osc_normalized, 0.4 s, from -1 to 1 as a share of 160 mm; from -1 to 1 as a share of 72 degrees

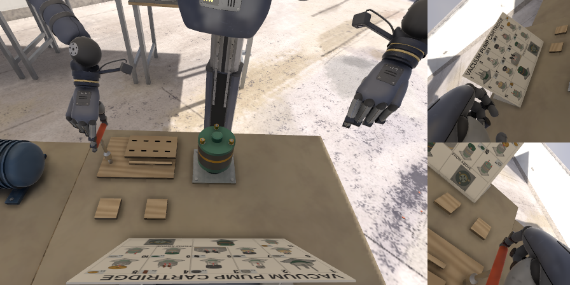R 489 -251 984, 2 -3 -100, 97 26 2, 60, tips 15 -4 124, 15 96 125, 6 45 62, -10 43 56, -22 42 51. L 418 370 1150, 1 -1 -100, -91 42 -1, 15, tips 17 -26 106, 17 -68 108, 7 -44 74, -10 -40 66, -21 -39 59. Base. Camera 865 143 1490, -65 -11 -75, -23 97 6

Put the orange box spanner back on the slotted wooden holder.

[0.001, 0.001, -0.045, 0.000, 0.000, 0.000, 0.07, 0.000, 0.000, 0.000, 0.000, 0.000, 0.000, 0.000, 0.000, 0.000, 0.000, 0.000, 0.000, 0.000, 0.000, 0.000, 0.000, 0.000, 0.000, 0.000, 0.000, 0.000, 0.68, 0.000, 0.000, 0.000, 0.000, 0.000, 0.000, 0.000, 0.000, 0.000, 0.000, 0.000, 0.000, 0.000, 0.000, 0.000, 0.000, 0.000, 0.000]
